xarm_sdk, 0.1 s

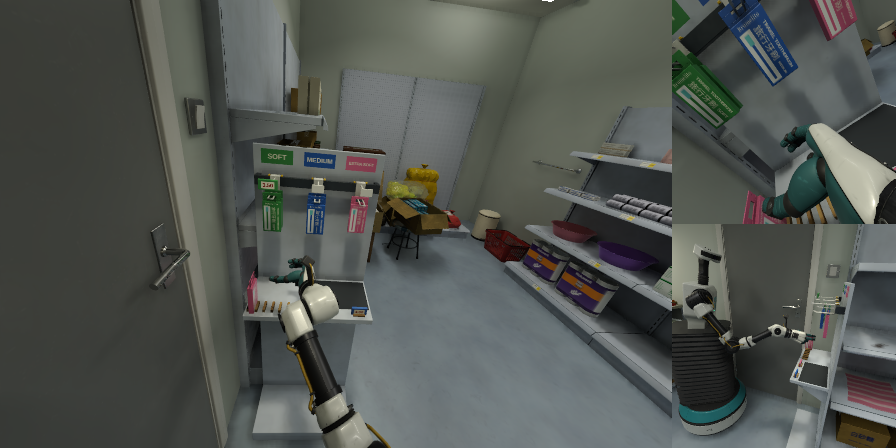R 734 -303 152, 83 46 -30, 49 -87 0, 76, tips 15 1 124, 24 92 125, 7 92 125, -10 40 66, -21 39 60. Base. Head -35 16. Camera 159 -56 602, 73 -54 -41, -56 -82 10
arm.set_servo_cartesian([734.4, -303.2, 151.9, -179.3, -72.6, 28.4])
arm.set_gripper_position(671)
arm.move_thumb(15.0, 1.3, 124.3)
arm.move_index(24.1, 91.8, 125.3)
arm.move_middle(6.6, 92.3, 125.4)
arm.move_ring(-9.7, 40.3, 65.7)
arm.move_little(-21.3, 38.7, 59.6)
base.move(0.0, 0.0, 0.0)
head.move(-34.6, 16.0)

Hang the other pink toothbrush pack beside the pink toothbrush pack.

arm.set_servo_cartesian([741.5, -290.5, 126.7, -179.0, -72.6, 38.1])
arm.move_thumb(15.1, 1.2, 124.3)
arm.move_index(24.1, 92.0, 125.3)
arm.move_middle(6.6, 91.8, 125.4)
arm.move_ring(-9.8, 39.8, 65.2)
arm.move_little(-21.1, 38.8, 59.7)
base.move(0.1, -0.1, 0.0)
head.move(-34.4, 16.0)
